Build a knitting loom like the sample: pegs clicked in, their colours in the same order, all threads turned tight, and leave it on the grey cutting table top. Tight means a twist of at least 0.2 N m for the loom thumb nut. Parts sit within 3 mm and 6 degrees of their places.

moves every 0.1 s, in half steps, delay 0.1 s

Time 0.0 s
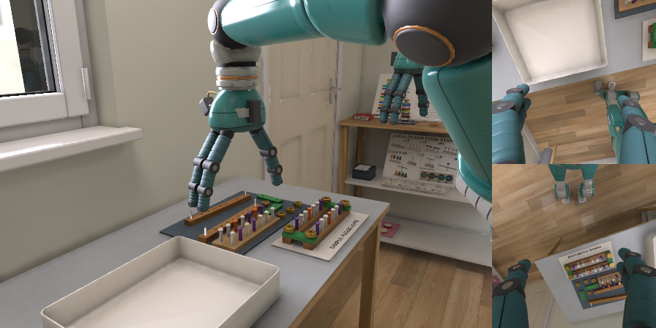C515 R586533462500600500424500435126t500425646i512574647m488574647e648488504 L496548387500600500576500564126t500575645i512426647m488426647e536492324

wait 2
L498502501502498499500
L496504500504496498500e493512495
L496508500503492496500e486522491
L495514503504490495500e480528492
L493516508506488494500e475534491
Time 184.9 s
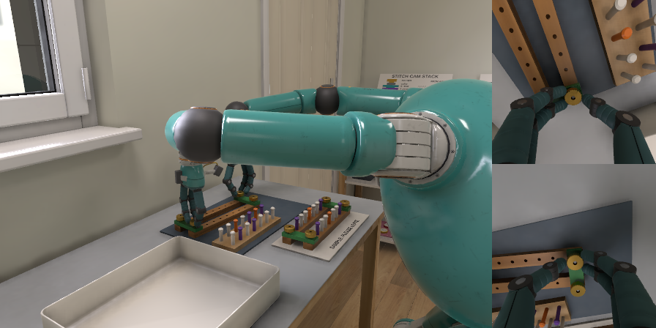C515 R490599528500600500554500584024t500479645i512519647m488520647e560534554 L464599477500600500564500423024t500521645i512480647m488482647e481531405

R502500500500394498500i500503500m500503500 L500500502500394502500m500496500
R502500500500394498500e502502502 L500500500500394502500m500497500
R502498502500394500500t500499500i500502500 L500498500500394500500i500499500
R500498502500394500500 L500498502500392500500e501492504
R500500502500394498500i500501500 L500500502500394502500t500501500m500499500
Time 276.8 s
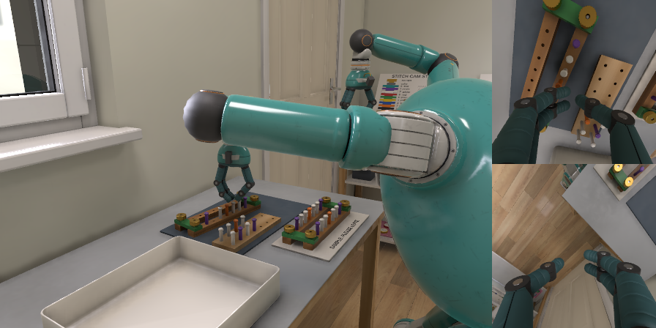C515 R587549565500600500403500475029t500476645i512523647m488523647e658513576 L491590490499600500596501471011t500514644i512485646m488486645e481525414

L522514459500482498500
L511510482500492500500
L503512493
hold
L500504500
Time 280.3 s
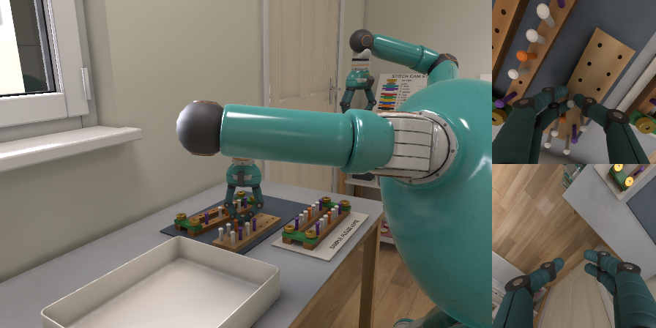C515 R587549565500600500403500475029t500476645i512523647m488523647e658513577 L495601482500600500598500483003t500507644i512483646m488490646e481530410

Lm500507497
Lm500508497
Lt500504499m500497499
Lt500503498
Lt500503498m500497499
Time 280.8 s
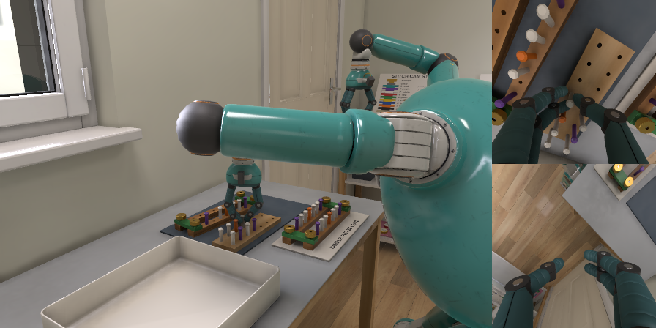C515 R587549565500600500403500475029t500476645i512523647m488523647e658513577 L495600482500600500598500483005t500508645i512483646m488488646e481530410

Lt500504499m500496500
Lt500507501m500495501
Lt500508502
Lt500507502
hold
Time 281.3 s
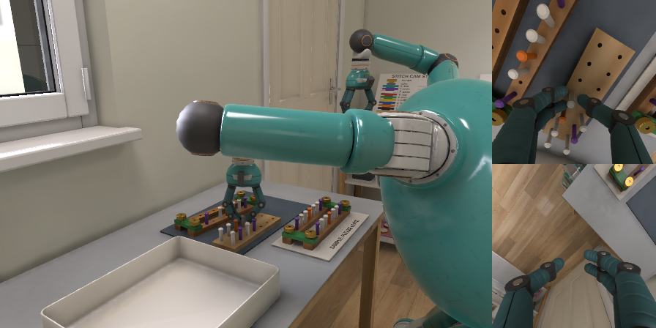C515 R587549565500600500403500475029t500476645i512523647m488523647e658513577 L495600482500600500598500483016t500516645i512483646m488483646e481530410

hold
hold
L500500502
hold
hold
hold
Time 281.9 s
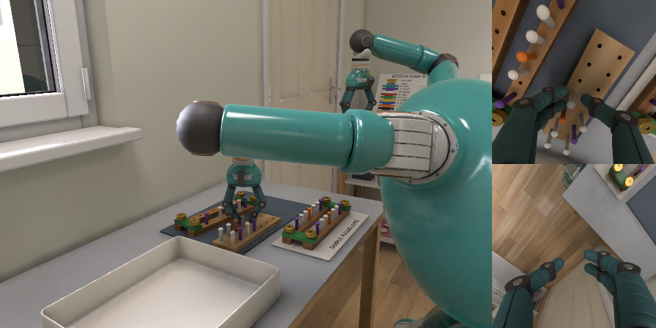C515 R587549565500600500403500475029t500476645i512523647m488523647e658513577 L495600482500600500598500483019t500519645i512483646m488483646e481530410

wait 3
Lt500494500m500504500
hold
Lt500494500m500504500
Lt500493499m500505500
Lt500493498m500505499
Lt500494499m500506499
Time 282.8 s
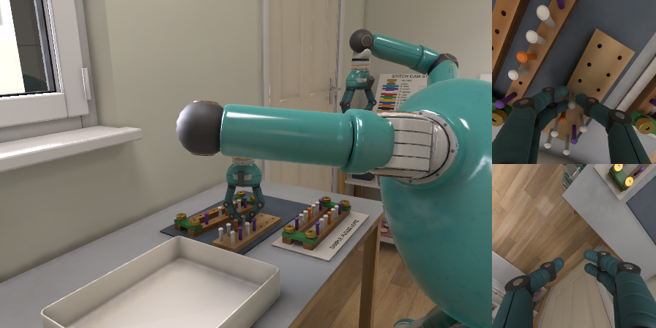C515 R587549565500600500403500475029t500476645i512523647m488523647e658513577 L495600482500600500598500483006t500509645i512483646m488488646e481530410

Lt500495498m500506498
Lt500494498m500506498
Lt500493498m500507498
Lt500493498m500507497
L500500502t500493498m500508497
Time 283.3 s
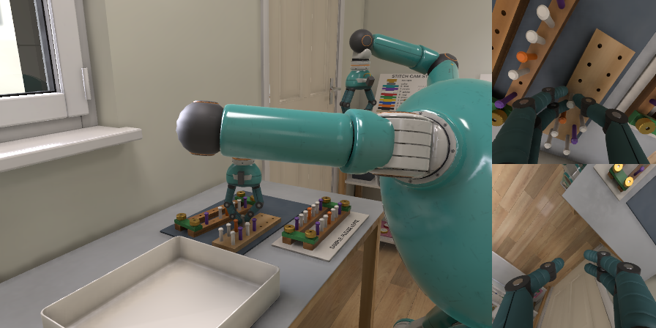C515 R587549565500600500403500475029t500476645i512523647m488523647e658513577 L495601482500600500598500483003t500506645i512483646m488489646e481530410

Lm500508497
L500498500
L500488500
L498474500e502482500
L500452500e504468497
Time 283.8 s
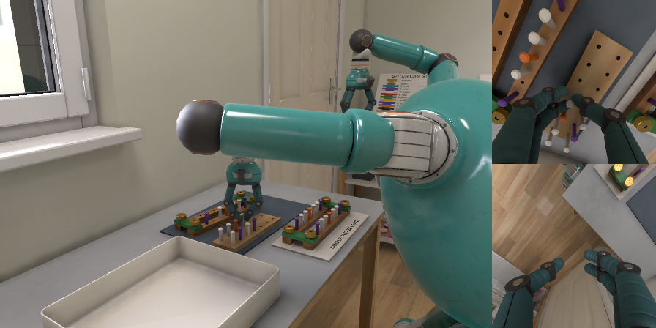C515 R587549565500600500403500475029t500476645i512523647m488523647e658514577 L495598483500600500598500483002t500505645i512483646m488488647e481528410

L496438503
L474442524496500503500
L450462545493500507500
L433480561494500509500
L426494566492500512500
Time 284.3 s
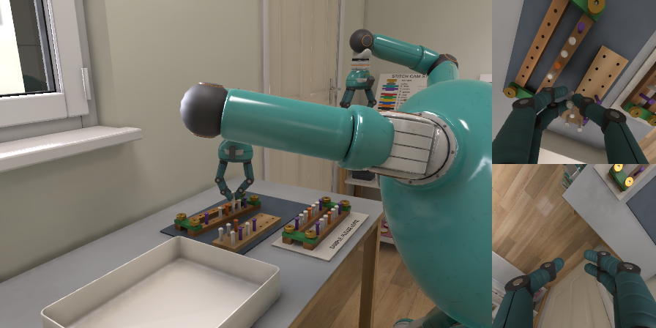C515 R587549565500600500403500475029t500476645i512523647m488523647e658514577 L486585491496600497598504483002t500505645i512483646m488488647e482523419

L422500569492500512500
L428504566494500511500
L448524547496500509500
L472542524499500506500
L489538508
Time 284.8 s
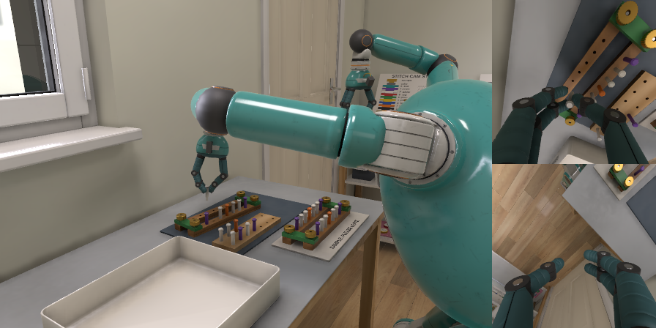C515 R587549565500600500403500475029t500476645i512523647m488523647e658514577 L470590505489599492598510482002t500505645i512483646m488488647e486527436

L496520501500500502500e501502504
L500510500
hold
hold
hold
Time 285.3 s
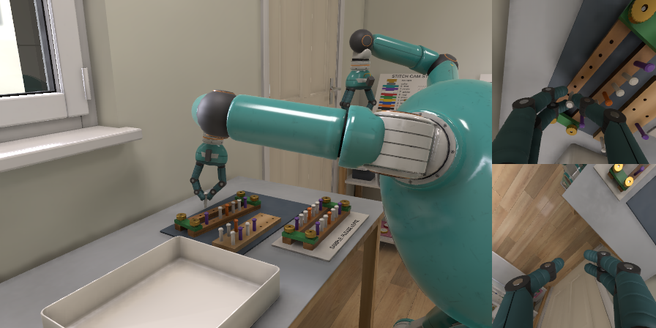C515 R587549565500600500403500475029t500476645i512523647m488523647e658514577 L470593505488599492598511482002t500505645i512483646m488488647e486528437

hold
L502508500509500494500
L504516499516500489500
L502516498511500492500
L502512500505500497500
L502510500
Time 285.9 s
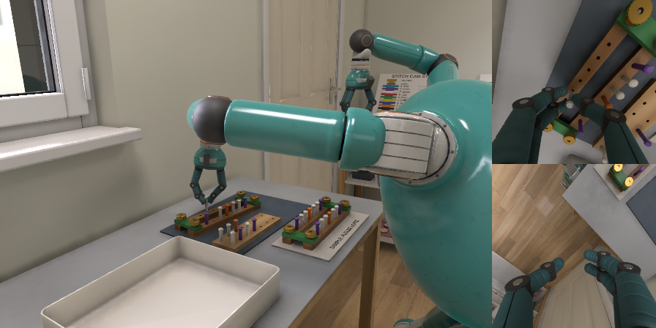C515 R587549565500600500403500475029t500476645i512523647m488523647e658514577 L470596505493600500598507483002t500505645i512483646m488488647e484530432

hold
hold
L500500500
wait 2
L500502500
L498506498
L498508498
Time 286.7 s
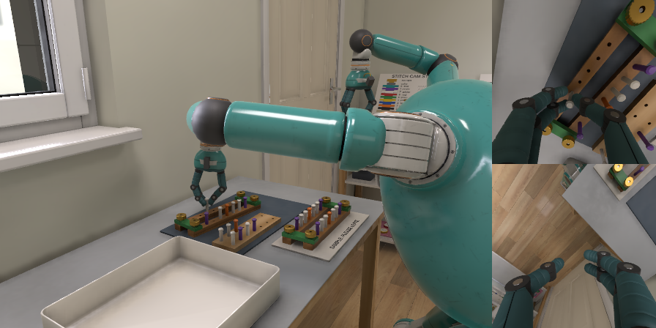C515 R587549565500600500403500475029t500476645i512523647m488523647e658514577 L470597505493600500598507483002t500505645i512483646m488488647e484531432

L500506500
L500506500
hold
hold
L500494500
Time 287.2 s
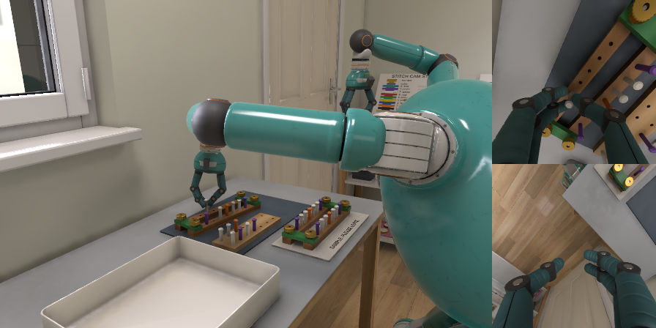C515 R587549565500600500403500475029t500476645i512523647m488523647e658514577 L470598505493600500598507483002t500504645i512483646m488488647e484531432

L500484500
L500480500
L500480500
L500486500
L500492500
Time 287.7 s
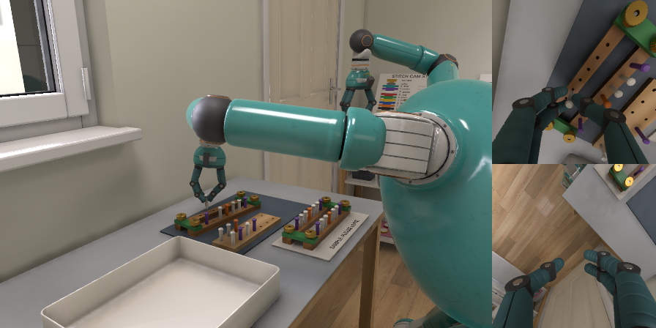C515 R587549565500600500403500475029t500476645i512523647m488523647e658514577 L470594505493600500598507483002t500505645i512483646m488488647e484529431

hold
L500498500
hold
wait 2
L500510500
L502520498500500502500
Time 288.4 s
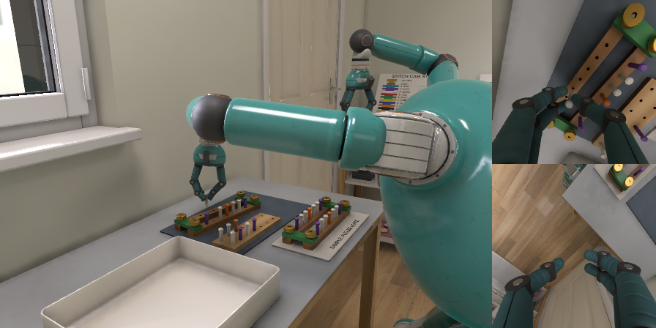C515 R587549565500600500403500475029t500476645i512523647m488523647e658514577 L470594505493600500598507483002t500505645i512483646m488488647e484529431

L502518498
L500510500
L500504500
L500502500
hold
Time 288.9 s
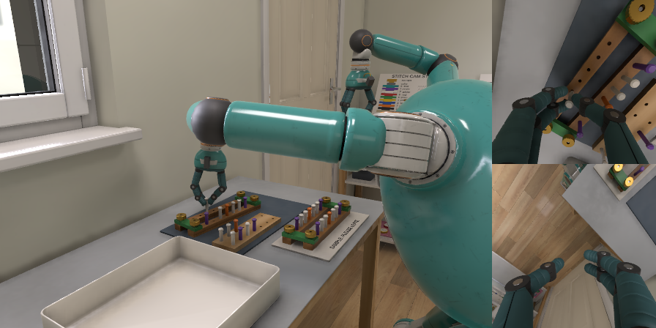C515 R587549565500600500403500475029t500476645i512523647m488523647e658514577 L470597505492600500598508483002t500505645i512483646m488488647e484530431

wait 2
L500504500
L498506500
L498508500
L500508500
hold
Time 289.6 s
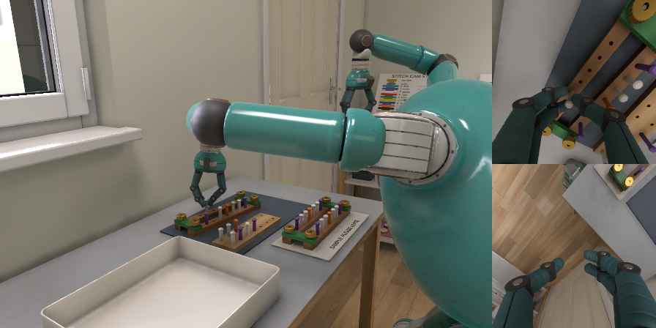C515 R587549565500600500403500475029t500476645i512523647m488523647e658514577 L470598505492600500598508483002t500504644i512483646m488488647e484531431

hold
hold
L500506500
L500508500
L500510498
L500510498
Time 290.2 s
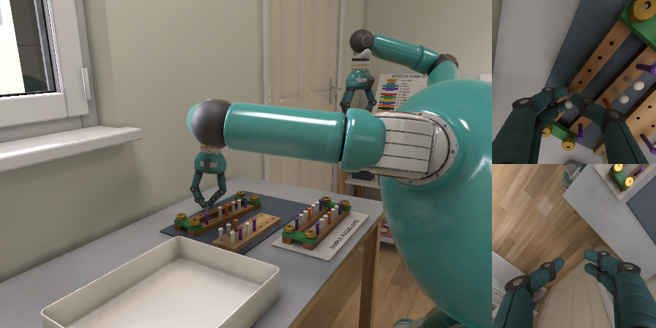C515 R588549565500600500403500475029t500476645i512523647m488523647e658514577 L470598505492600500598508483001t500504644i512483646m488488647e484531431

L500510498
hold
hold
Lt500504499i500496500m500497499
hold
Lt500504499m500497499
